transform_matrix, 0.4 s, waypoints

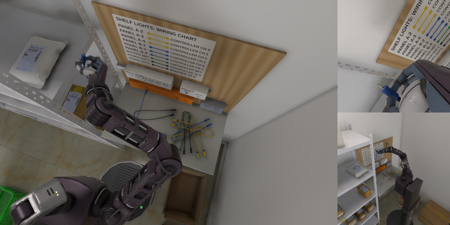R 487 41 1511, 32 94 9, 84 -24 -48, 3, tips 15 27 90, 16 47 92, 6 37 54, -8 35 48, -18 35 44. Base. Camera 250 -314 1977, 31 10 -94, 31 -95 1
matrix: 0.431 0.842 0.325 0.487 -0.235 -0.242 0.941 0.041 0.871 -0.482 0.094 1.511; gripper: 0.003; thumb: 0.015 0.027 0.090; index: 0.016 0.047 0.092; middle: 0.006 0.037 0.054; ring: -0.008 0.035 0.048; little: -0.018 0.035 0.044
base: 0.000 0.000 0.000

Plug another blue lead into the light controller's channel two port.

matrix: 0.431 0.842 0.325 0.487 -0.236 -0.242 0.941 0.041 0.871 -0.482 0.094 1.511; gripper: 0.000; thumb: 0.015 0.030 0.089; index: 0.016 0.043 0.090; middle: 0.006 0.037 0.055; ring: -0.008 0.036 0.048
